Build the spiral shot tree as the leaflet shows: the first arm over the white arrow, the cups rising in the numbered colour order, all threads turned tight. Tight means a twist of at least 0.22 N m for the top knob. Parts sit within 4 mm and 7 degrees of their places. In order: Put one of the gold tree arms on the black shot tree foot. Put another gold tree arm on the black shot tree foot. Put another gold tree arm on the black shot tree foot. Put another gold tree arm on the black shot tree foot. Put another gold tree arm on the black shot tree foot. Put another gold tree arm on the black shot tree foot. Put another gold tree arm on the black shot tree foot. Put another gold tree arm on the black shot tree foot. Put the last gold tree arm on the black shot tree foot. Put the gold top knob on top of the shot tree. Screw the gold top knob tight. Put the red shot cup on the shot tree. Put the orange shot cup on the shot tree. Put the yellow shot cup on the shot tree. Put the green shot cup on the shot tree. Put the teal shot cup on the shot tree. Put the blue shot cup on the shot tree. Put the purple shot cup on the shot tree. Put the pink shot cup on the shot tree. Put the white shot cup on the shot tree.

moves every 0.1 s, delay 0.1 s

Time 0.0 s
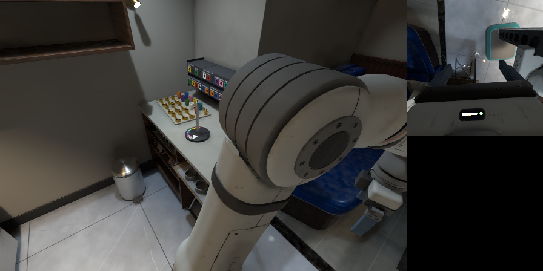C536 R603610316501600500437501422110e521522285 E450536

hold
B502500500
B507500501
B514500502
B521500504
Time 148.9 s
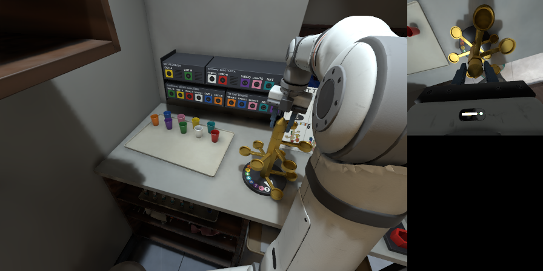C540 R565591369500600500585500447040e541519281 E494539

hold
hold
R500499500501504500500
R500499500501523500500
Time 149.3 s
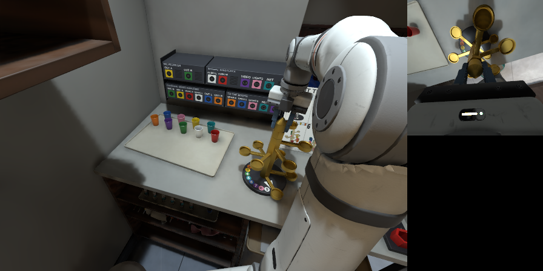C540 R565591369501600500584500446032e541519281 E494539

R500500500500543500500
R500500500500554500500
R500500500500556500500
R500500500500557500500
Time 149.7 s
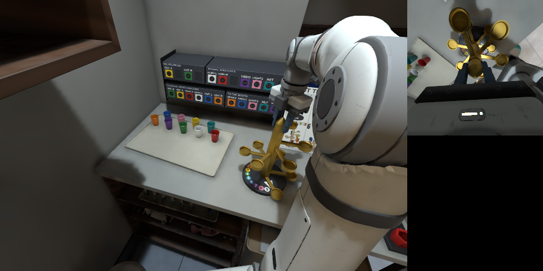C540 R565591369501600500530500405032e541519281 E494539

R500500500500557500500
R500500500500557500500
R500500500500557500500
R500500500500557500500
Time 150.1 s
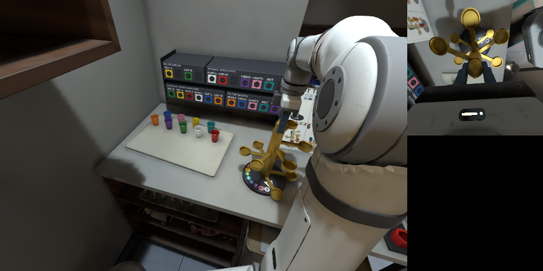C540 R565591369500600500451500413032e541519281 E494539

R500500500500557500500
R500500500500557499500
R500500501500557499500
R500500501500557499500
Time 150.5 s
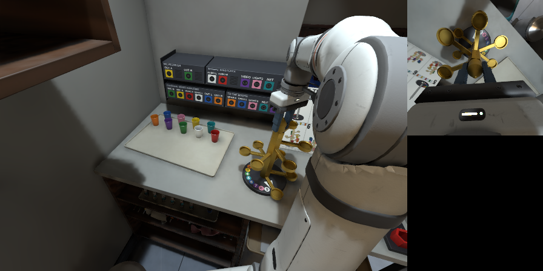C540 R565591369500600500403500476032e541519281 E494539

R500500501500556499500
R500500501500556499500
R500500501500557499500
R500500501500557499500
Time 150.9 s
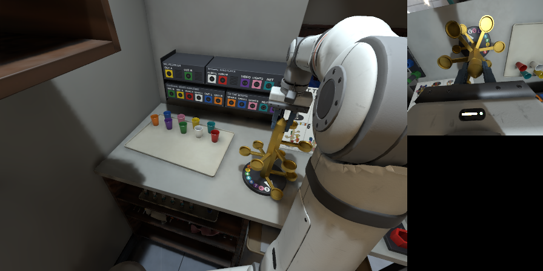C540 R565591369500600500416500554032e541519281 E494539

R500500500500557499500
R500500500500557499500
R500500500500557499500
R500500500499557500500
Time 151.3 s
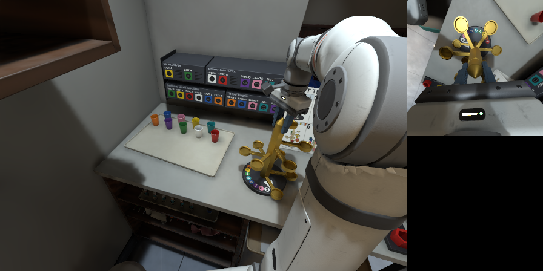C540 R565591369500600501472499596032e541519281 E494539

R500500500499557500500
R500500500500557500500
R500500500500556500500
R500500500500556500500
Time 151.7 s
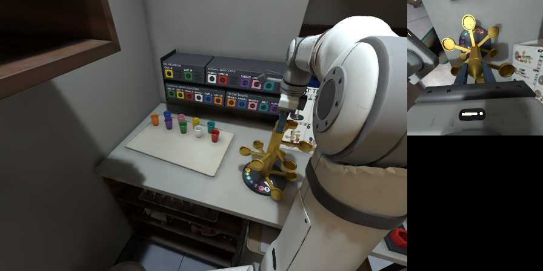C540 R565591369501600501559499581032e541519281 E494539

R500500500500557500500
R500500500500557500500
R500500500500553500500
R500500500500534500500
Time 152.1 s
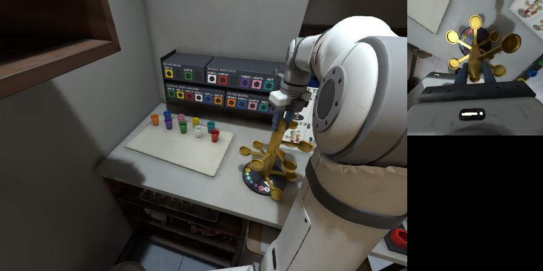C540 R565591369501600501599499515032e541519281 E494539

R500500500500514500500
hold
hold
R500500500500500500510
R500500500500500500508
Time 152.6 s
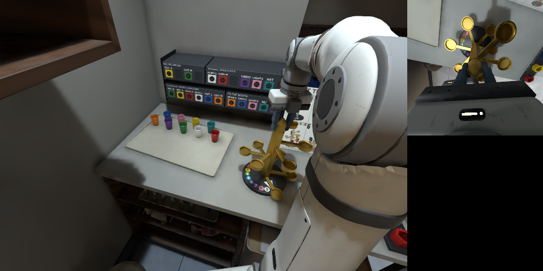C540 R565591369501600501600499503032e541519281 E494539

hold
hold
R500500500500496500500
R500500500500477500500
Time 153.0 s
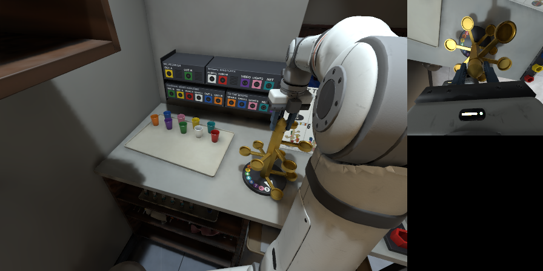C540 R565591369501600501600499503040e541519281 E494539

R500499500500456500500
R500499500500445500500
R500500500500443500500
R500500500500443500500
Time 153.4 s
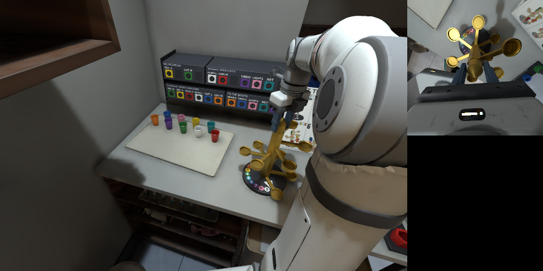C540 R565591369501600501586499552040e541519281 E494539

R500500500500443500500
R500500499500443500500
R500500499499443500500
R500499500499442500500
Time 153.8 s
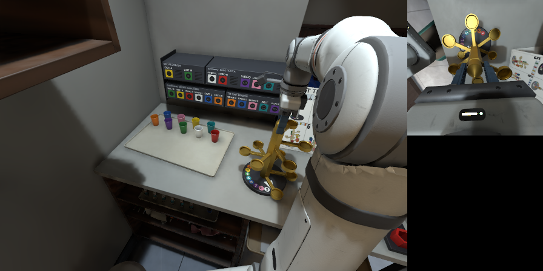C540 R565591369501600501521499598040e541519281 E494539

R500500501500442500500
R500500500500443501500
R500500499500443500500
R500500500500443500500
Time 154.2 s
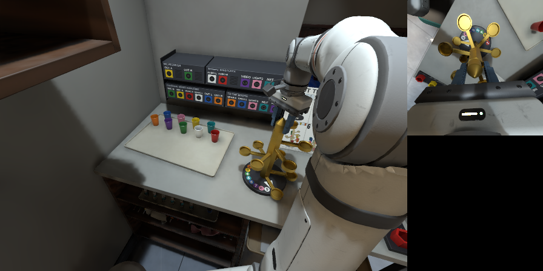C540 R565591369500600501434500575040e541519281 E494539

R500500500500443500500
R500500500499443500500
R500500500500443500500
R500499500500442500500
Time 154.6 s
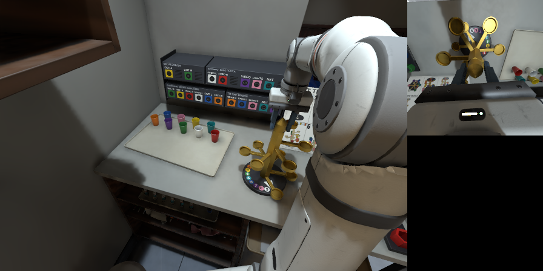C540 R565591369500600500400500503040e541519281 E494539

R500499500500442500500
R500500500500443500500
R500500500500443500500
R500500500500443500500
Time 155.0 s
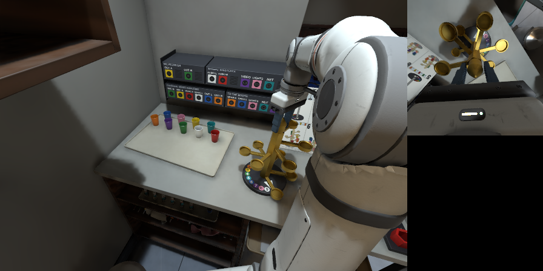C540 R565591369500600501430501429040e541519281 E494539

R500500500500443500500
R500500500500443500500
R500500500500443500500
R500499500500443500500
